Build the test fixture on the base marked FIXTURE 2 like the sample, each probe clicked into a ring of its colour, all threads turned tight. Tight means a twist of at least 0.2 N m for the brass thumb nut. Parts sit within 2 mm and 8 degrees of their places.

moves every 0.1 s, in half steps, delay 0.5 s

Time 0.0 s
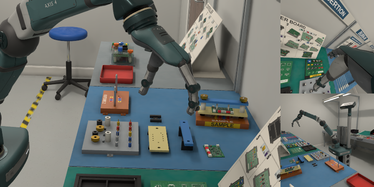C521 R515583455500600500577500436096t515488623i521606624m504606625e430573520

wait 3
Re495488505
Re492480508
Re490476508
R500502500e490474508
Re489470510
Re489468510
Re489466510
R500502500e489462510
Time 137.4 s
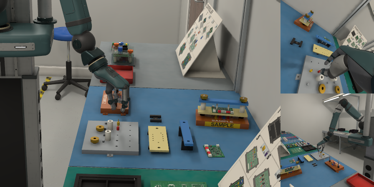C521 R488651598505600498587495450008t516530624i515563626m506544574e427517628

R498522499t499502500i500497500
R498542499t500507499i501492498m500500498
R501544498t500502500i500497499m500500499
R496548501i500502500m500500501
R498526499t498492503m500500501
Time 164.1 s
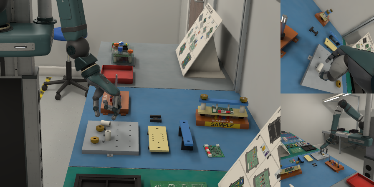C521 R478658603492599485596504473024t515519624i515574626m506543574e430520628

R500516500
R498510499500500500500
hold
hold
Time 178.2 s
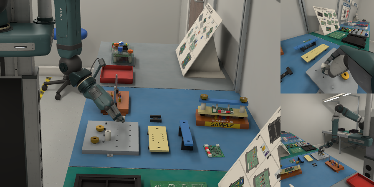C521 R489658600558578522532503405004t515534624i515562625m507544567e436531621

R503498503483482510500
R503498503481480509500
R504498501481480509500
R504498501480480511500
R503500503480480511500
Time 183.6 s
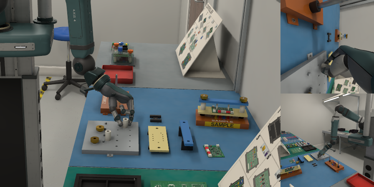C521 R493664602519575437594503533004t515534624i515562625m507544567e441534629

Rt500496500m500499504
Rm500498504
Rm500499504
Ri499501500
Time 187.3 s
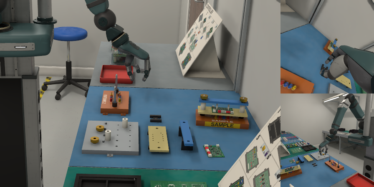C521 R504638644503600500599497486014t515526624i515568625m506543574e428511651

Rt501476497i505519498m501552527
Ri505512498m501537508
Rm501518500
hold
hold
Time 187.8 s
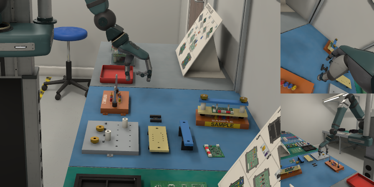C521 R504638644503600500599497486052t515505626i518589627m505557609e428511651

B506500501
B516500503
B527500505
B537500507
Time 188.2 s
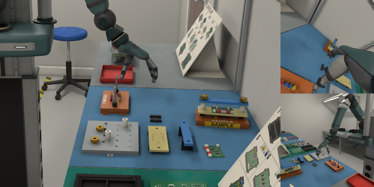C521 R504638644503600500599497486096t516488623i524604625m506605625e428511651

B547500508
B554500510
B560501512
B564501513
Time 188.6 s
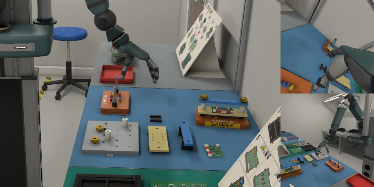C521 R504638639503600500599497487096t516488623i524604625m506606625e429511645

B565501511
B565501511
B563501512
B559501511
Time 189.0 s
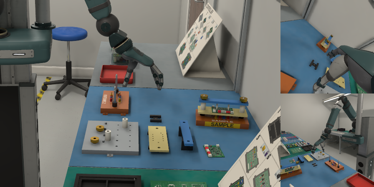C521 R508638622503600500599497489096t516488623i524604625m506606625e431511630

B553500509
B544500507
B535500507
B525500506
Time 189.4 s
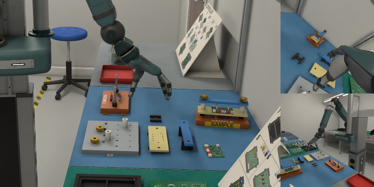C521 R513638599503600500600497493096t516488623i524604625m506606625e436511604

B514500503
hold
hold
hold
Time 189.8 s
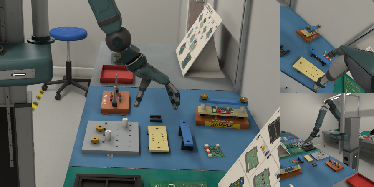C521 R518639580503600500600497496096t516488623i524604625m506606625e442511580

hold
R501500498
hold
hold
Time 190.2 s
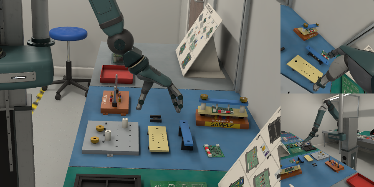C521 R519638578503600500600497496096t516488623i524604625m506606625e443511576

hold
R502524507500498500500t500504501i500496500m501495500
R504548516t500512501i500488500m501488500
R505570520500496500500t499516501i500490500m500487500
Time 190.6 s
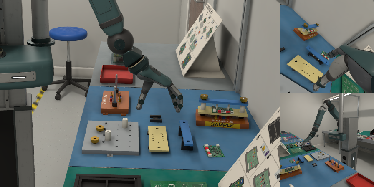C521 R519638578503600500600497496096t516488623i524604625m506606625e443511576

R507578520501496498500i500493499m500489500
R504566518t500505500m500495500
R503542513500498500500t500503500
R500520506t500501500i500498500m500498500
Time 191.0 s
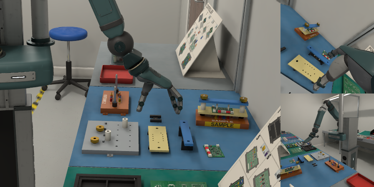C521 R519642579503600500600497497096t516490624i523600626m506603625e444513577

hold
Rm500499500
hold
R500502500
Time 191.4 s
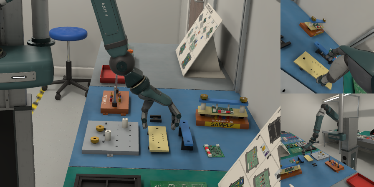C521 R521657583503600500600497500072t515504624i523591626m507591625e455524579

R498520501501500498500
R497538503
R499540504
R499530502
R498514499
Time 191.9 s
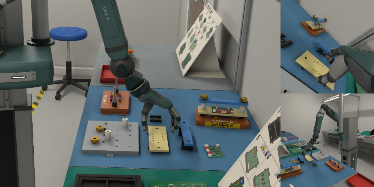C521 R520658583503600500600497500070t515505624i523590626m507589625e456525579

R498504499
hold
hold
Rt500505500i500496500m500495500
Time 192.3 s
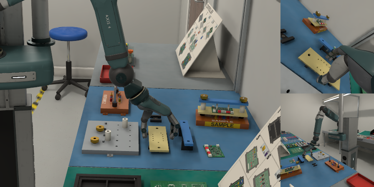C521 R520666584504600501600496500070t515505624i523590626m507589625e460531579

hold
Rt500505500i500496500m500495500
Rt500504500i500496500m500495500
Rt500504500i500496500m500495500
Rt500504500i500496500m500495500
Rt500499500i500495500m500501500
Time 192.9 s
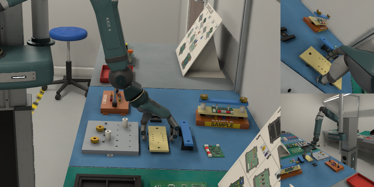C521 R520667584504600501600496500068t515506624i523589626m507589625e460532579

Rm500501500
Rt500505500i500499500m500497500
Rt501518498i500494499m500491498
Rt502529495i499489498m500486497
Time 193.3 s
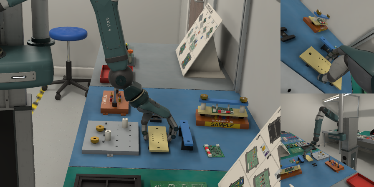C521 R520667584504600501600496500057t515511624i523583626m506582625e460532579

Rt502530494i499487498m499486496
R500496500t502531493i499485498m499484496
R500482500
R498464499
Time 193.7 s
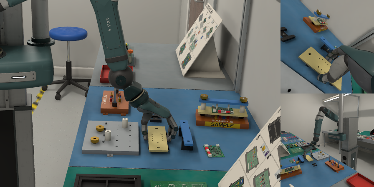C521 R520667584504600501600496500055t515511624i523581626m506581625e460532579

R485450502
R468440504
R450432508500498500500
R437432510500496500500
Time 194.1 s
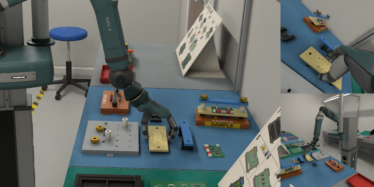C521 R520665584504600501600496500052t515513624i524580625m506580625e460531579

R432436513
R434442514499496502500
R448458509
R465474505
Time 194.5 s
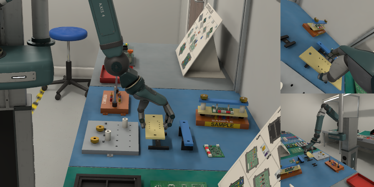C521 R514652585504600501600496501052t515513624i524580625m506580625e451519580

R482488504
hold
hold
R499500502500500500500
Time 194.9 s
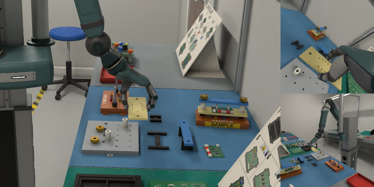C521 R502641587505600501600495503052t515514624i524580625m506580625e440509580

hold
hold
B494500499
B483500498
B472500496
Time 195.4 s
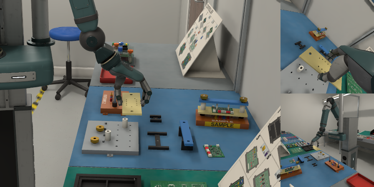C521 R498639587504600501600496503052t515514624i524580625m506580625e435505581

B461500495
B452500493
B445500492
B439501491
B436501491
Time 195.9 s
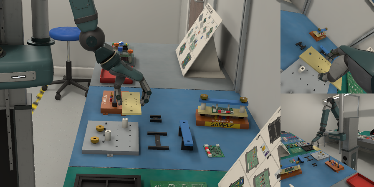C521 R498639590504600501600496503052t515514624i524580625m506580625e434506584

B435501493
B437500493
B441500493
B446500492
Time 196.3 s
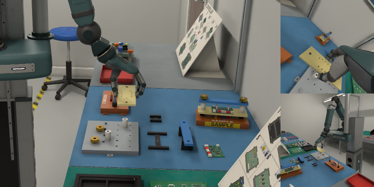C521 R493639611504600501600496501052t515514624i524580625m506580625e429506609

B454500493
B463500495
B474500497
B485500498
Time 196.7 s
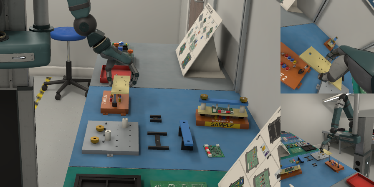C521 R488639633504600501600496499052t515514624i524580625m506580625e425506629

hold
hold
hold
hold
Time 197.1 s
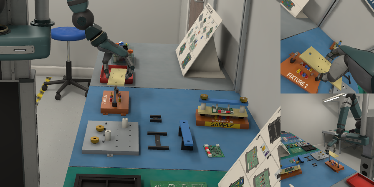C521 R485639651504600501600496497052t515514624i524580625m506580625e421506648

hold
hold
hold
R497508512500496500500
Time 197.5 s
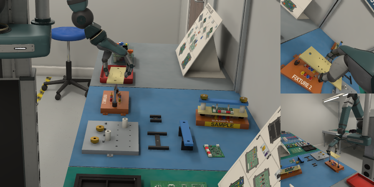C521 R484639654504600501600496497052t515514624i524580625m506580625e421506652

R494518523499494502500
R494522521499494502500
R499518512500496500500t501530494m500484497
R498510506
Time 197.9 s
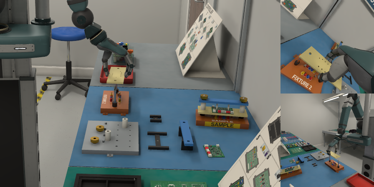C521 R484639654504600501600496497052t515514624i524580625m506580625e421506652

hold
hold
hold
R500502500
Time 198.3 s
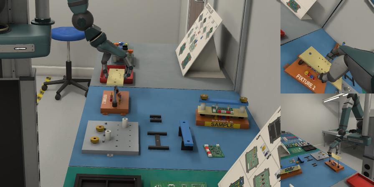C521 R483643658503600500600497501052t515513624i524580625m506580625e424508653

R500504500502502501500
R502506501
R500508500
R500510500
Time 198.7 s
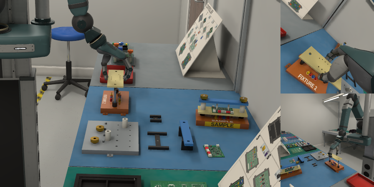C521 R483644658503600501600497501052t515513624i524580625m507580626e425508654

R500512500
R500514500
R498514499
R498512499
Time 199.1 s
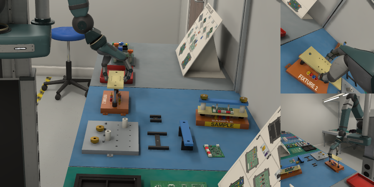C521 R483645659503600501600497500052t515513625i524580625m507580626e426509654

R500510500
R500506500
Rt503531493
hold
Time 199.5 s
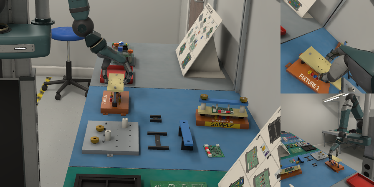C521 R483648659503600501600497500052t515513625i524580625m507580626e428511654

hold
R499520502
R499538502
R500538500
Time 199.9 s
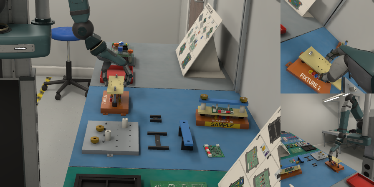C521 R483650659503600501600497500052t515513625i524580625m507580626e430513654

R500530500
R498524499
R498518499
hold
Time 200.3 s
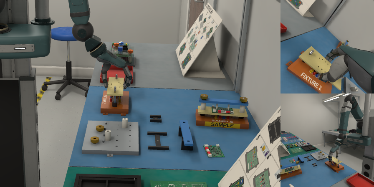C521 R483654659503600501600497500052t515513624i524580625m507580626e434516654

R500502500
hold
R500500500
Rt502523496i499489499m500488497
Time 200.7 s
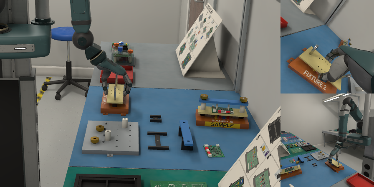C521 R483660659503600501600497500052t515513624i524580625m507580626e438521654

Rt501508500i499496500m500496500
Rt500499500i500501500m500501500
Rt500497500i500503500m500503500
Rt500496500i500505500m500505500
Rt500491500i500510500m500510500
Rt500493500i500506500m499506500
Rt500497500
R500496500i500499500
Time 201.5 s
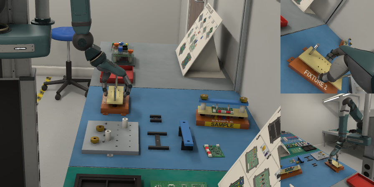C521 R483660659503600501600497500054t515511625i524581625m507581626e438521654

R500470500
R500442500t500501500
R506416502
R516400502
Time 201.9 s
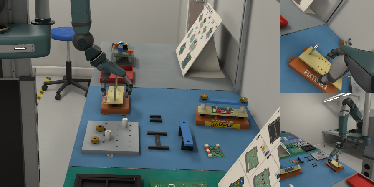C521 R483660659503600501600497500070t515504625i524590626m507589626e438521654

R536398503499500502500
R557408505499498502500
R577424508499498504500
R591438510499498504500
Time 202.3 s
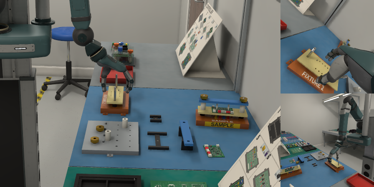C521 R483654659503600501600497500070t515504625i524589625m506589626e433516654

R601454510499498502500
R605468511499498502500
R608484512499498502500
R609500510499498502500
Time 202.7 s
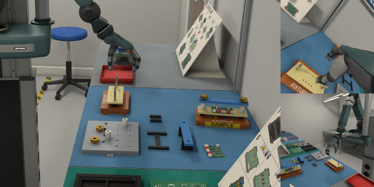C521 R491632659503600501600497501069t515504625i524589626m506589626e418504654

R609516510499498502500
R603532511499498502500
R589554509498498499500
R572568509499498498500
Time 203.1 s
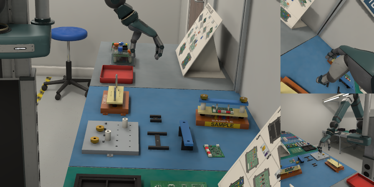C521 R512622661499600501600501502069t515504625i524589626m506589626e422506654

R544564505
R518550503501500498500
R504528501
R500510500
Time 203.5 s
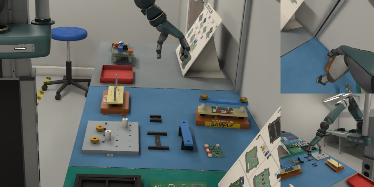C521 R536624663496600500600504504069t515504625i524589626m506589626e437520655

hold
hold
hold
Rt500498500i499503500m500494498
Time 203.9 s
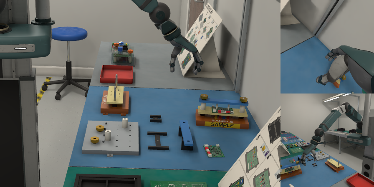C521 R547637665496600500600504505069t515504625i524589626m506589626e447534656

Rt500493500i497508500m499477490
Rt500488499i494513499m499462473
Rt500486499i493512499m500463460
Rt500490498i495509498m501478461
Rt500494499m500492480
